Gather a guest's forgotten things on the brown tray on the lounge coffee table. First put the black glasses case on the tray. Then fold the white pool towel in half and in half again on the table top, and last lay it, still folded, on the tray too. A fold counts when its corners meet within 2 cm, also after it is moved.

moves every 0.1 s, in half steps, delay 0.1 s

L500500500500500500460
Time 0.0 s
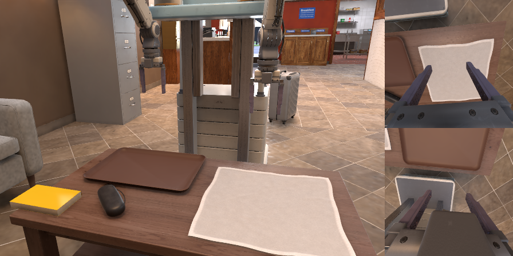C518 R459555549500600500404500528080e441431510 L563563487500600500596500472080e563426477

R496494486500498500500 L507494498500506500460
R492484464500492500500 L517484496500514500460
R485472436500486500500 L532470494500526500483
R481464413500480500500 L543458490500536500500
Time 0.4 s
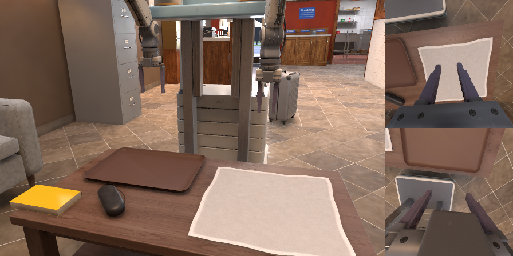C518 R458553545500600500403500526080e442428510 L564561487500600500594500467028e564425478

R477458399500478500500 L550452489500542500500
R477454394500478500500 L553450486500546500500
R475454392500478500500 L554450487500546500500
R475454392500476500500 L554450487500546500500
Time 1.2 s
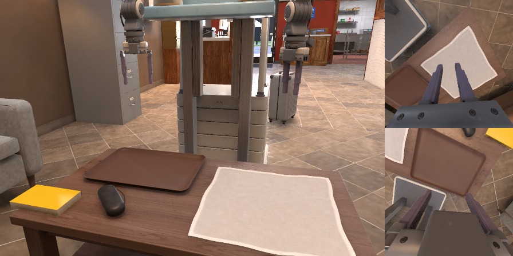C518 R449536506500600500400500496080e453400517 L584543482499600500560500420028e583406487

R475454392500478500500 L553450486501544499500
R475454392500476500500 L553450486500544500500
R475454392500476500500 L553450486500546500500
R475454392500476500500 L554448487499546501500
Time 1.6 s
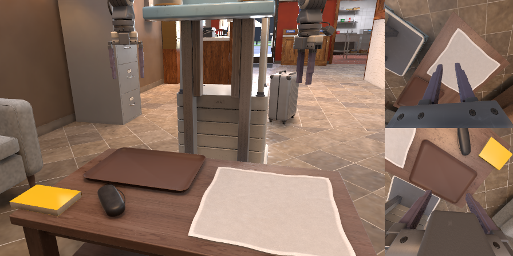C518 R446529489500600500401500484080e454399518 L592535480500600500540500408028e587400491

R475456392500478500500 L554450487500546500500
R475456392499478499500 L554450487500546500500
R475456392497478500500 L554450487500546500500
R475454392499476501500 L554450487500546500500
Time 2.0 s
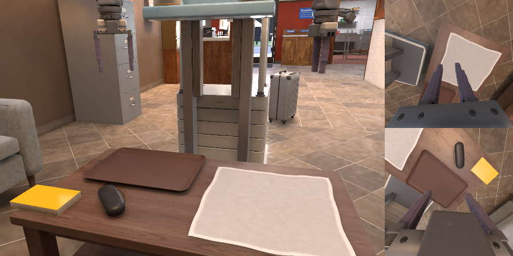C518 R441520467500600500405500468080e454403515 L603525478500600500509500400028e593392500

R477454394499476501500 L554450487500546500500
R474456394500476500500 L552452487500546500500
R476460404499480499500 L547456489500540500500
R480468420500484500500 L538464491500534500500
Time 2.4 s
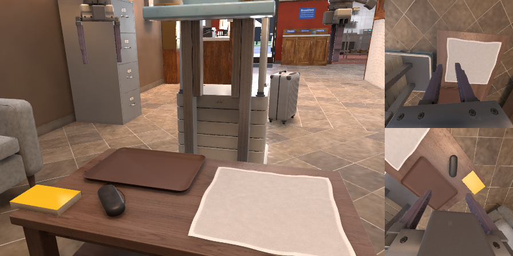C518 R437513451500600501410500456080e454410512 L612517476500600500485500401028e595388504

R488478447499490501500 L527476494501522499500
R494488473
R498494490 L506496500500504500500
L500498500
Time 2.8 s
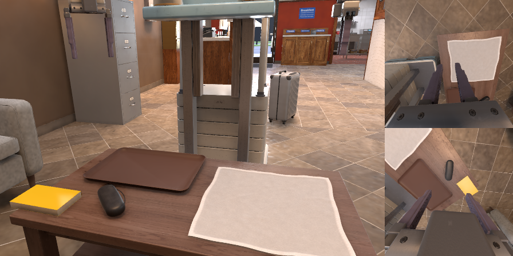C518 R435510442500600500413500451080e453420508 L616513475500600500472500404028e596386507

hold
hold
R500502500 L500502500
R500508500e500508500 L500508500e499508499
R500516500e500516500 L500514500e500516500
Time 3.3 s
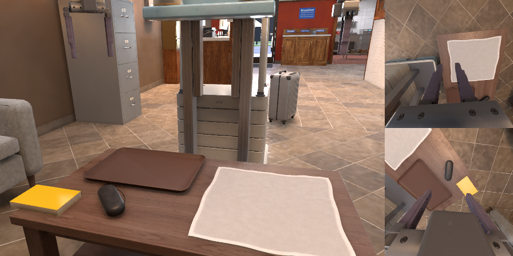C518 R435510442500600500413500451080e454420508 L616513475500600500472500404028e596387507

R500524500e499524501 L500524500e499524501
R500530500e499532501 L500530500e499530501
R500538500e499540501 L500538500e500540500
R500546500e500548500 L500546500e500546500
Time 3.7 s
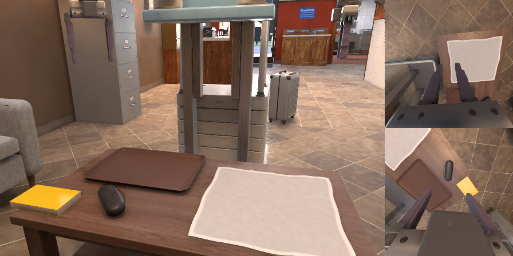C518 R435514442500600500413500451080e454425508 L616518475500600500472500404028e596392507

R500554500e499554499 L500554500e500552497
R500560500e499558499 L500562500e502558494
R500562500e499558499 L500562500e502558494
R500556500e499554499 L500556500e500554497
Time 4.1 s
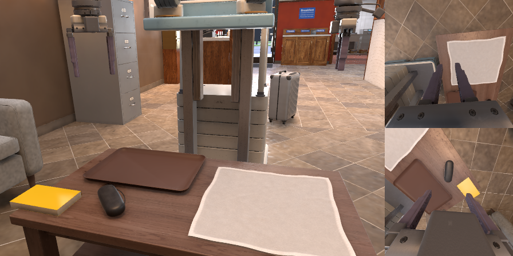C518 R435524442500600500413500451080e453435508 L616528475500600500472500404028e597402506

R500554500e499554499 L500554500e500552497
R500548500e499550501 L500548500e500548500
R500550500e499550501 L500548500e500548500
R500550500e499550501 L500548500e500548500
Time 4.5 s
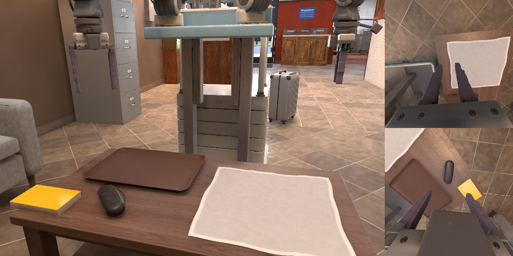C518 R435534442500600500413500451080e453445508 L616537475500600500472500404028e597411506

R500548500e499548501 L500548500e500548500
R500546500e499548501 L500548500e499548501
R500548500e499550501 L500550500e499550501
R500552500e499552501 L500552500e500552500
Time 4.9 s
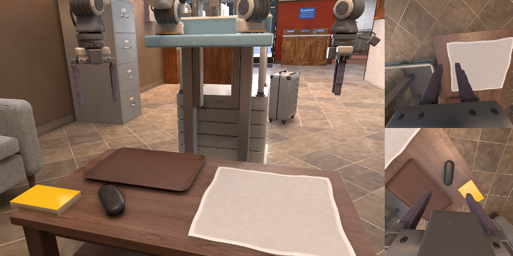C518 R435542442500600500413500451080e453453508 L616546475500600500472500404028e597420506

R500552500e500552500 L499552501e500550500
R500550500e499550501 L499548501e500548500
R500548500e499548501 L499548501e499548501
R500552500e499550501 L500550500e500550500
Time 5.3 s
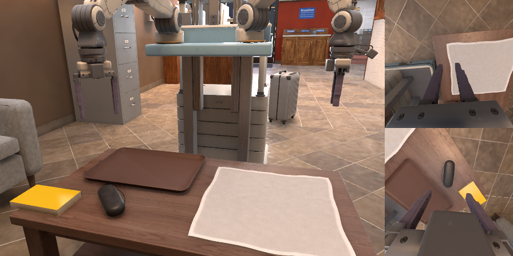C518 R435552442500600500413500451080e453462508 L616555475500600500472500404028e597429506

R500550500e499550501 L500552500e500550500
R500550500e499550501 L500550500e500550500
R500546500e499548501 L500548500e499548501
R500550500e499550501 L500550500e500550500
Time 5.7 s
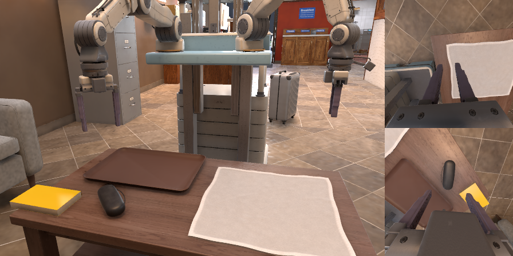C518 R435560442500600500413500451080e453469508 L616563475500600500472500404028e597436506

R500550500e499550501 L500550500e500550500
R500552500e500552500 L500552500e500552500
R500552500e499552501 L500552500e500552500
R500550500e499550501 L500548500e499550501
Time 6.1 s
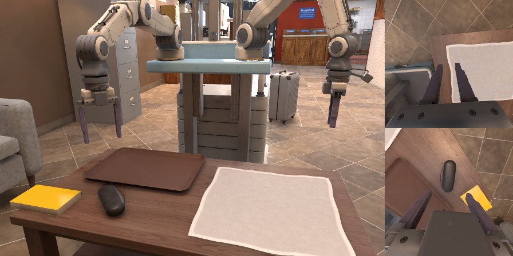C518 R435569442500600500413500451080e453478508 L616572475500600500472500404028e597445506

R500548500e499550501 L500548500e499550501
R500550500e499552501 L500550500e500552500
R500552500e499552501 L500552500e500552500
R500552500e500552500 L500552500e500552500
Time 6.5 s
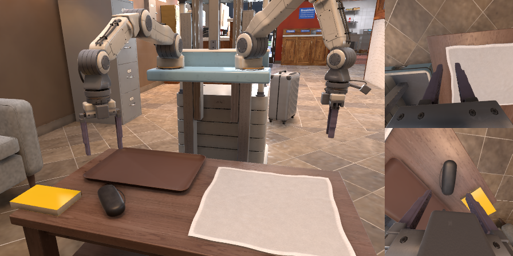C518 R435579442500600500413500451080e453490508 L616582475500600500472500404028e597456506

R500552500e499550501 L500552500e500552500
R501550501e499550501 L500550500e500550500
R501550501e499550501 L500550500e500550500
R500550500e499550501 L500550500e500550500
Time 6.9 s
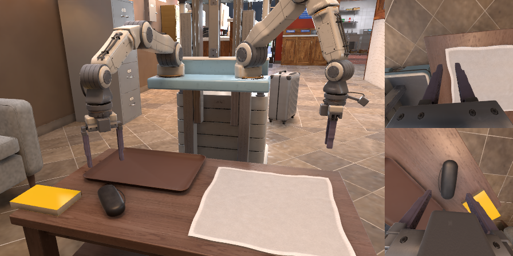C518 R435588442500600500413500451080e453499508 L616592475500600500472500404028e597465506

R500550500e497552500 L500550500e500550500
R500548500e499550501 L500548500e499548501
R500542500e499546501 L500542500e496546504
R500534500e499540501 L500534500e495538506
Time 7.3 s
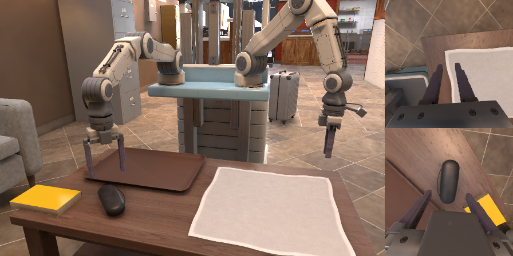C518 R435597442500600500413500451080e454508508 L616600475500600500472500404028e596474506

R500526500e499530501 L500526500e496528504
R500516500 L500516500e499518501
hold
L501504501
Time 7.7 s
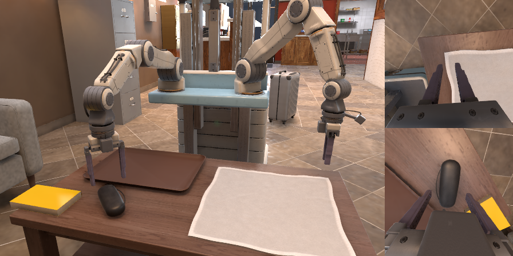C518 R435601442500600500413500451080e454512508 L616605475500600500472500404028e596478507

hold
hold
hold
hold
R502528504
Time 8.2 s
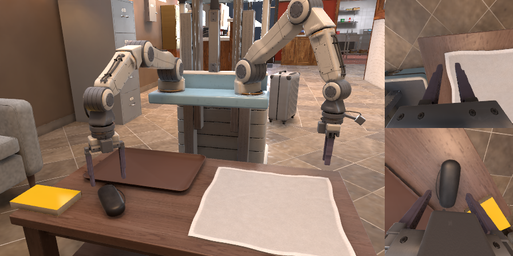C518 R435601442500600500413500451080e454512508 L616605475500600500472500404028e596478507

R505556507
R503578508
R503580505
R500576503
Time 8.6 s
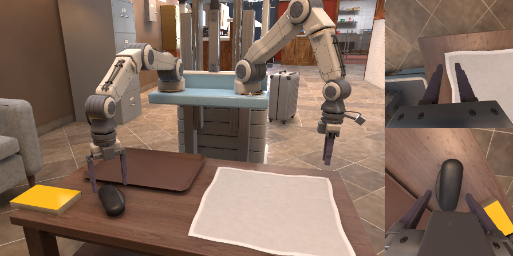C518 R436609443500600500413500451080e453515507 L616605475500600500472500404028e596478507

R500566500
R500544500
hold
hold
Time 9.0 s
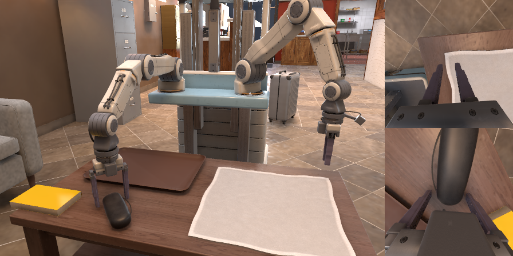C518 R436621443500600500413500451080e453524506 L616605475500600500472500404028e596478507

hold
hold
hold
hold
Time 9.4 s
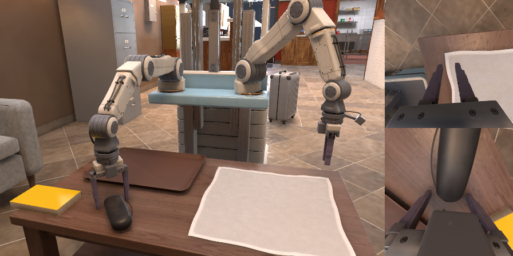C518 R436622443500600500413500451080e453524506 L616605475500600500472500404028e596478507

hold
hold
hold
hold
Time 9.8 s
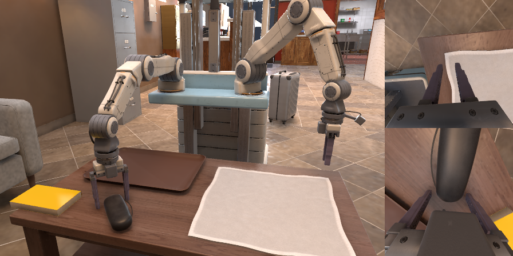C518 R436622443500600500413500451080e453524506 L616605475500600500472500404028e596478507

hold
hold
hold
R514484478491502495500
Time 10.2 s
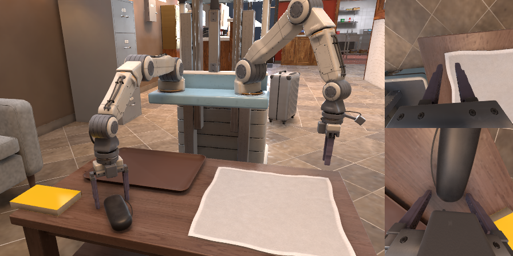C518 R436622443500600500413500451080e453524506 L616605475500600500472500404028e596478507

R529470456482504490500
R543470431475504486500
R546486424475504486500
R538512433480504490500
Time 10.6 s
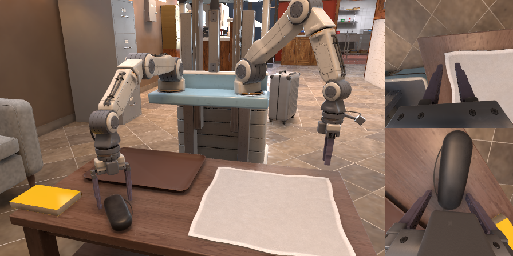C518 R441617435505599490412500453080e454522506 L616605475500600500472500404028e596478507

R527530452485502492500
R513528474
hold
hold
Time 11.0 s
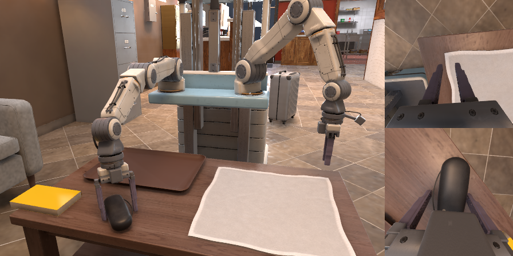C518 R446621427510598482411500454080e455531505 L616605475500600500472500404028e596478507

hold
R500500500500500500460
R500500500500500500460
R500500500500500500460
R500500500500500500490
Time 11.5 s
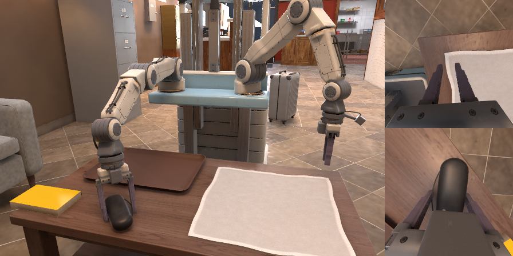C518 R446621427510598482411500454070e455531505 L616605475500600500472500404028e596478507

R500500500500500500490
R500500500500500500490
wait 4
R499474504500502500500
R497446513500506500500
R489418536500512500500
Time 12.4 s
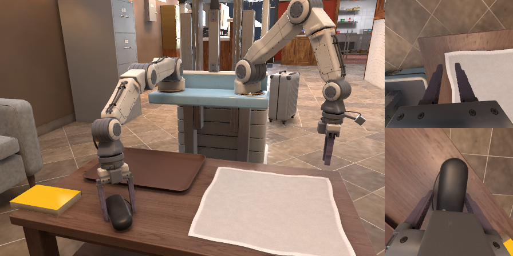C518 R446620427510598482411500455069e455526505 L616605475500600500472500404028e596478507

R484416563500520500500
R477436592500526500500
R473464615500530500500
R471490629503532500500
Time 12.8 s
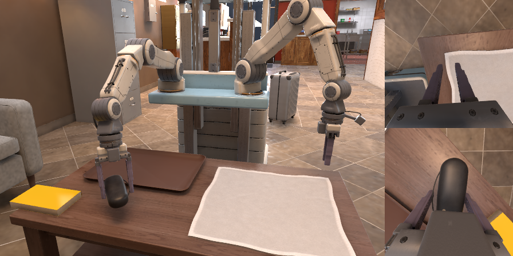C518 R442606439507598479406500466069e454501512 L616605475500600500472500404028e596478507

R468498632503534500500
R470500631503534500500
R468500632501534499500
R468500632503534500500
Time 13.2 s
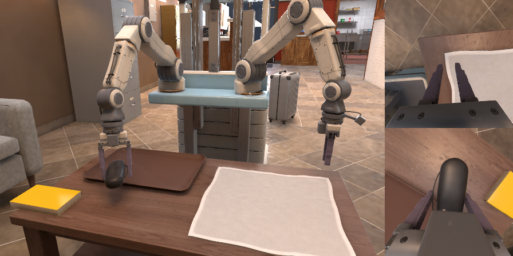C518 R436606461503598479401500486069e451487522 L616605475500600500472500404028e596478507

R468500632503534500500
R470498631503534500500
R471500626500532500500
R476502599500524500500
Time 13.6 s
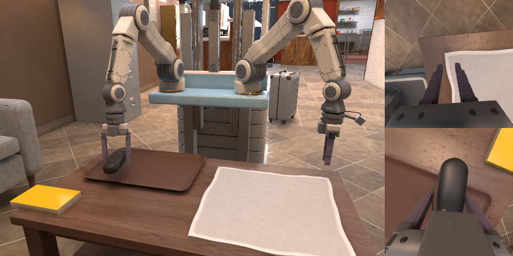C518 R431606482499598479400500505069e448480529 L616605475500600500472500404028e596478507

R484506569500518500500
R490510547503512500500
R491512543501510501500
R491510540500510500500
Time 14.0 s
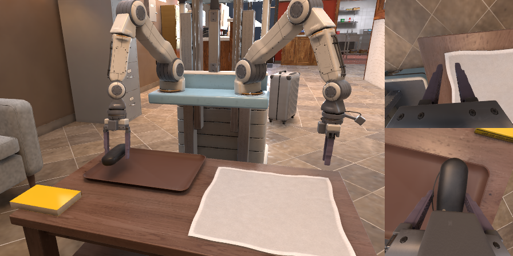C518 R428606496497598479402500518069e444476534 L616605475500600500472500404028e596478507

R491512537500510500500
R495516527500508500500
R497522519499506501500
R498526514499506501500e487518491 Le499500499
